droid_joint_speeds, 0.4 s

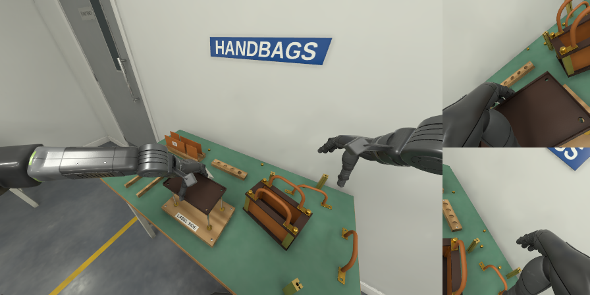R joints 121 80 -101 131 -112 71 -125, 422 -307 1104, 17 0 -98, 98 0 17, 96, tips 15 -12 123, 21 106 124, 4 106 125, -13 107 122, -28 104 102. L joints 103 49 -107 123 61 -53 54, 437 116 969, 0 0 -100, -86 51 0, 96, tips 15 20 119, 21 -109 123, 4 -108 124, -12 -107 121, -28 -101 104. Torso joints 306. Base. Camera 95 3 1410, 79 4 -61, 4 -100 0

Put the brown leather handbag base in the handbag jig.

[0.00, 0.00, 0.00, 0.00, 0.00, 0.00, 0.00, 0.00, 0.000, 0.000, 0.000, 0.000, 0.000, 0.000, 0.000, 0.000, 0.000, 0.000, 0.000, 0.000, 0.000, 0.000, 0.000, -0.09, 0.03, 0.00, -0.05, -0.03, 0.13, -0.02, 0.00, 0.000, 0.000, 0.000, 0.000, 0.000, 0.000, 0.000, 0.000, 0.000, 0.000, 0.000, 0.000, 0.000, 0.000, 0.000, 0.000, 0.000, 0.000, 0.000]
